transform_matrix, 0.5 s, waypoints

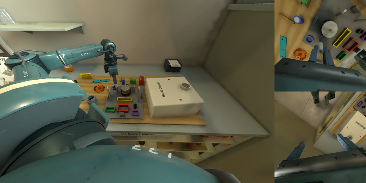R 392 -142 434, 0 0 -100, 0 100 0, 110. L 353 484 129, 0 0 -100, -49 -87 0, 18. Base. Head 42 43. Camera 91 55 484, 54 49 -68, 67 -74 0
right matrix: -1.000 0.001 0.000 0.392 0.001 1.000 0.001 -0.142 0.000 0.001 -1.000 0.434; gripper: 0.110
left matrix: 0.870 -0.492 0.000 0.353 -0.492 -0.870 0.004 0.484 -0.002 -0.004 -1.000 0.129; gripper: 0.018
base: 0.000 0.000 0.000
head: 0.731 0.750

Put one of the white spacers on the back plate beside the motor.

left matrix: 0.871 -0.492 0.002 0.354 -0.492 -0.871 0.004 0.484 0.000 -0.004 -1.000 0.112; gripper: 0.012
head: 0.730 0.749
